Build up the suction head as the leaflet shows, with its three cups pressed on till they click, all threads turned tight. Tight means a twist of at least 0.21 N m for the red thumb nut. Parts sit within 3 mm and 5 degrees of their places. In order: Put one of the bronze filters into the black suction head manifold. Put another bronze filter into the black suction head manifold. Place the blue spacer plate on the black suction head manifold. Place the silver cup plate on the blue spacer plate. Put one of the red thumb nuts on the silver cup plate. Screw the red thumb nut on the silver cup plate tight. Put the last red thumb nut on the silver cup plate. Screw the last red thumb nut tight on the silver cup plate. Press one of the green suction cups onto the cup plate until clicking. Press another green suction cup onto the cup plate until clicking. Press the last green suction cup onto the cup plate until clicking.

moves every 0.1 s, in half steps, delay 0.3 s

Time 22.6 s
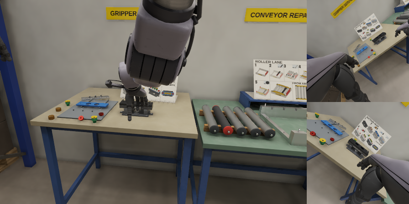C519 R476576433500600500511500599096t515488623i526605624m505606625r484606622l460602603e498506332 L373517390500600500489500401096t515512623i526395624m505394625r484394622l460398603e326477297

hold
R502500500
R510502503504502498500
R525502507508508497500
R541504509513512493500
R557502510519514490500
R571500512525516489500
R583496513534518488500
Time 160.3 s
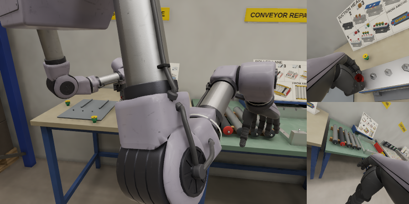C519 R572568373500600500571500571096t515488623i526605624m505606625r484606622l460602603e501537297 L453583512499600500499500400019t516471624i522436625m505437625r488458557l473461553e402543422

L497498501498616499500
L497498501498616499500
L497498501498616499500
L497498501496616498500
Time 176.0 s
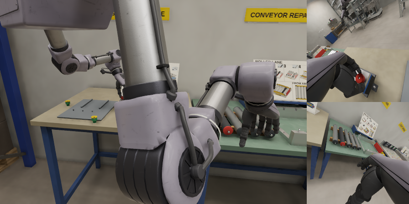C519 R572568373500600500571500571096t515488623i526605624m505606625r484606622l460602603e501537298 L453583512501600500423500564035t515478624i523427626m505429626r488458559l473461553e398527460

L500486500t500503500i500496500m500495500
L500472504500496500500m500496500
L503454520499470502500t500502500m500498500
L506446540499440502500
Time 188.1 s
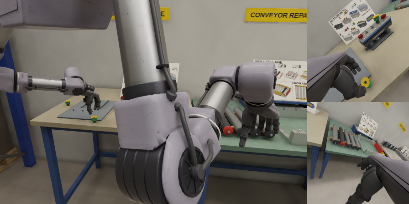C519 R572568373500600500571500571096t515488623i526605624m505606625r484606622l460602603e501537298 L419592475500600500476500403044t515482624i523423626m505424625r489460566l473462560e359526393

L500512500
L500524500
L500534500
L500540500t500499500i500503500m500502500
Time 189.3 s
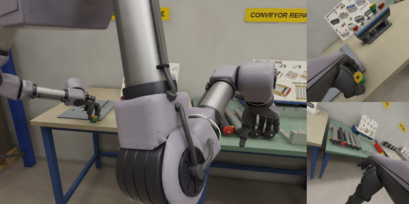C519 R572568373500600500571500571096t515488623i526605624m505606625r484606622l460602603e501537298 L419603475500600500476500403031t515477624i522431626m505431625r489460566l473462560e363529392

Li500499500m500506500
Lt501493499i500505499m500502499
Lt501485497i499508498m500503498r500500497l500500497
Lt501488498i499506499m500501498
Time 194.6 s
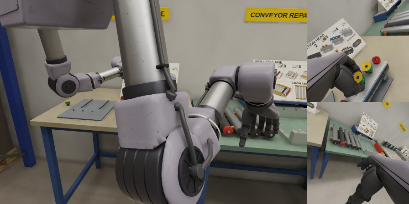C519 R572568373500600500571500571096t515488623i526605624m505606625r484606622l460602603e501537298 L473580510505600499451502413021t515474624i522436625m505439625r488457556l472459551e410543424

Lt504466487i498520493m500515493
Lt504463484i498522491m500517491
hold
L500500500
hold
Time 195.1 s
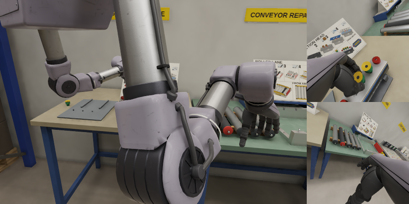C519 R572567373500600500571500571096t515488623i526605624m505606625r484606622l460602603e501537298 L473580510505600499451501413021t515473624i522436626m505438625r488457556l472459551e410543425

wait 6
Lt504465486i498521492m500516492
L500498500t502482495i499510497m500508497
L498496499500498500500t500501500i500500501m500501500
Li500499500m500499500
hold
L500498500t500500499i500500499m500500499
Lt500501499i500500499m500500499
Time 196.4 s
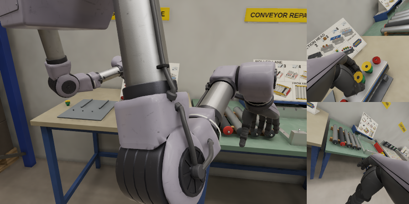C519 R572568373500600500571500571096t515488623i526605624m505606625r484606622l460602603e501537298 L473580510505600499451501413024t515474624i522434627m505437626r488457556l472459551e410543424

Lt500505499i500496499m500495499r500500501l500500501
Lt500508500i501492499m500490499r500502505l500501504
Li501491500m500489500r500501505l501503505
Lt500503501i500495500m500493501r500501505l501502506
Lm500498501r500501505
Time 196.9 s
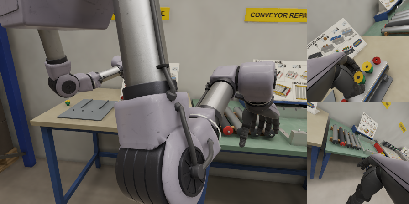C519 R572568373500600500571500571096t515488623i526605624m505606625r484606622l460602603e501537298 L473580510505600499451501413031t515478623i522431625m505433625r488457557l472459552e410543424

Lr500501504l500500503
Lr500501503
Lt500499500
L500498500t501500500i500499500m500499500
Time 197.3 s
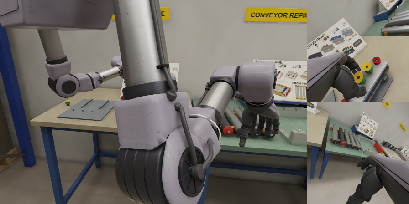C519 R572568373500600500571500571096t515488623i526605624m505606625r484606622l460602603e501537298 L473580510505600499451501413043t515483624i523424625m505424625r489459564l473462558e410543425

L500484500
L497466501t500501500
L486440504500492500500
L472418505500482500500
L443414513499474502500
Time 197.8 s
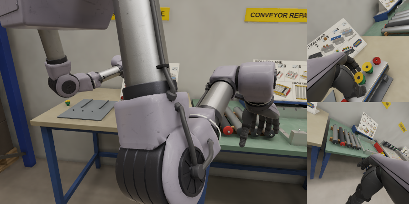C519 R572568373500600500571500571096t515488623i526605624m505606625r484606622l460602603e501537298 L473578510505600499451501413043t515482624i523424625m505424625r489460566l473462559e410543425

L414428520499470502500
L391456525499468502500
L377486527499468502500
L374510528499468502500
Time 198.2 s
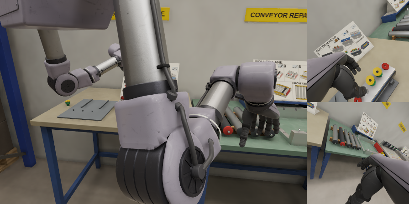C519 R572567373500600500571500571096t515488623i526605624m505606625r484606622l460602603e501537297 L464561512505600500465502406044t515483624i523424625m505424625r489460566l473462559e402541431

L376526529499466502500
L381536527499468502500
L381542527499468502500
L379548526499466502500
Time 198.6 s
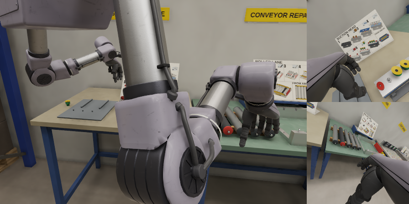C519 R572568373500600501571500571096t515488623i526605624m505606625r484606622l460602603e501537297 L441558517504600501485501401044t515483624i523424625m505424625r489460566l473462559e378533438

L384550526499466502500
L384552526499466502500
L386548527499468502500
L386548527499468502500
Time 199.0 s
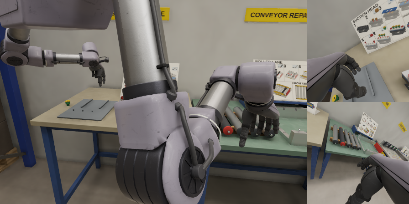C519 R572568373500600501571500571096t515488623i526605624m505606625r484606622l460602603e501537297 L413568523503600501512500401044t515483624i523424625m505424625r489460566l473462559e350510445

L384550526501466503500
L385550524501466503500
L387550524499468502500
L394546525499470502500
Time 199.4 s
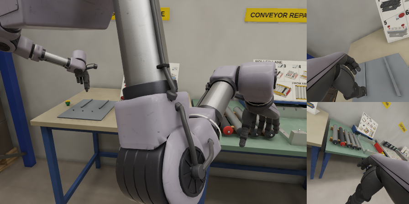C519 R572568373500600500571500571096t515488623i526605624m505606625r484606622l460602603e501537297 L388579529502600500536500407044t515483624i523424625m505424625r489460566l473462559e345501447

L409540521499474502500
L433530514499482502500
L460520508501488503500
L482508504502494501500
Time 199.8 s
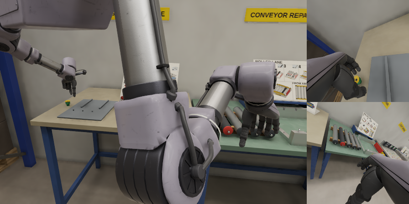C519 R572568373500600500571500571096t515488623i526605624m505606625r484606622l460602603e501537298 L364589535501600500556499417044t515483624i523424625m505424625r489460566l473462559e347504447

hold
hold
hold
L500512500
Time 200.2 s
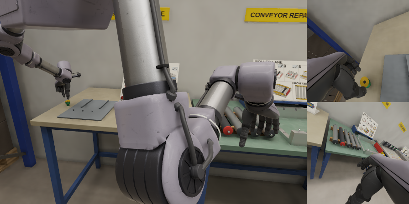C519 R572568373500600500571500571096t515488623i526605624m505606625r484606622l460602603e501537298 L356592536501600500563500422044t515483624i523424625m505424625r489460566l473462559e348506447

L500524500
L501536498
L500542500t500498500i500501500m500502500
L502538501t500495500i500505500m500505500
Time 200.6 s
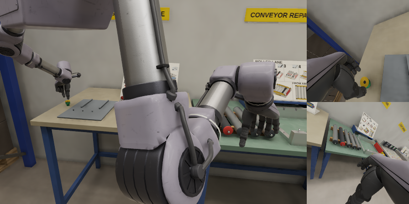C519 R572568373500600500571500571096t515488623i526605624m505606625r484606622l460602603e501537298 L356594536501600500563500422044t515483624i523424625m505424625r489460566l473462559e350509446

L503528499t500495500m500505500
L500514500t500495500i500504500m500505500
Lt500496500i500504500m500505500
L499500502t500496500i500504500m500505500
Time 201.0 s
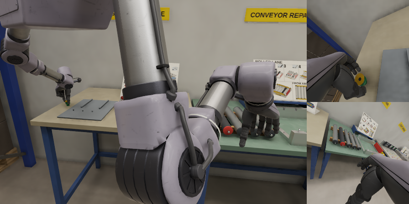C519 R572568373500600500571500571096t515488623i526605624m505606625r484606622l460602603e501537298 L356601536501600500563499422041t515481624i523425625m505426625r489460566l473462559e356516445

L500500500t500496500i500504500m500505500
Lt500495500i500504500m500505500
Lt500495500i500504500m500506500
Lt500499499i500501500m500501499
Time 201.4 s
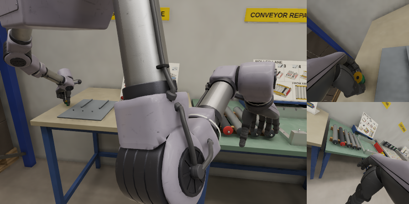C519 R572568373500600500571500571096t515488623i526605624m505606625r484606622l460602603e501537298 L356603536500600500563500422029t515476625i522431625m505432625r489460566l473462559e357517445

Lt501492498i500502499m500503498
Lt501485496i500505498m500506497r500500497l500500497
Lt502481495i499508498m500508497
Lt501483495r500500497
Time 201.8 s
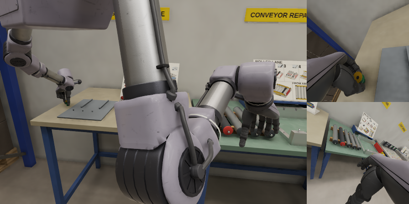C519 R572568373500600500571500571096t515488623i526605624m505606625r484606622l460602603e501537298 L356603536500600500563500422025t515474624i522433625m505435625r489460566l473462559e357517445

Lm500509497r500500497l500500498
L500498500t502480494i499511497m500511496l500500498
L503488499t503469488i499517495m500517493r500500497l500500498
L510474499500504500500t504465485i498519493m500518491r500499497l500499498
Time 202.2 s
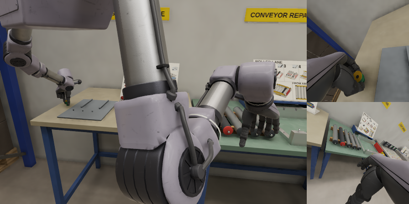C519 R572568373500600500571500571096t515488623i526605624m505606625r484606622l460602603e501537298 L356603536500600500563500422022t515472624i522433625m505435625r489460562l473462556e357517444

L533460493500510500500t504464484i498519493m500519491l500499498
L562454486500516500500r500499498l500499498
L589458478500520500500t505464484r500499498l500499498
L607466474498522499500
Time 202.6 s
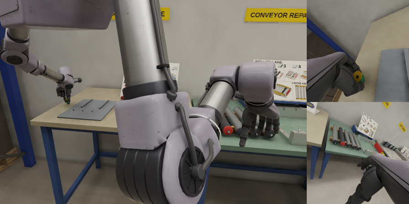C519 R572568373500600500571500571096t515488623i526605624m505606625r484606622l460602603e501537298 L360598536500600500560500420021t514471624i522434625m505436625r488459558l473461553e353513444

L617470472498524499500
L621468474500524500500
L614468473500524500500
L617468472498524499500
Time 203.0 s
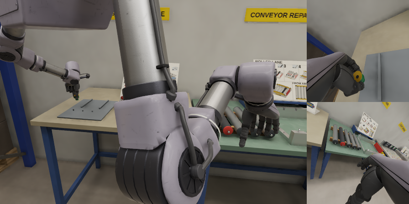C519 R572568373500600500571500571096t515488623i526605624m505606625r484606622l460602603e501537298 L381590530500600500546500411021t514471624i522434625m505436625r488458556l472460551e351513442

L617468472498524499500
L618468475500524500500
L616468474500524500500
L617468472498524499500
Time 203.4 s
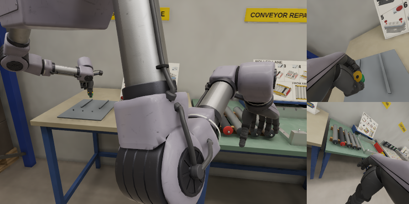C519 R572568373500600500571500571096t515488623i526605624m505606625r484606622l460602603e501537298 L403584525500600500532500405021t514471624i522434625m505436625r488458556l472460551e358521439

L615470471498524499500
L617468472500524500500
L617468472500524500500
L614472473501524498500
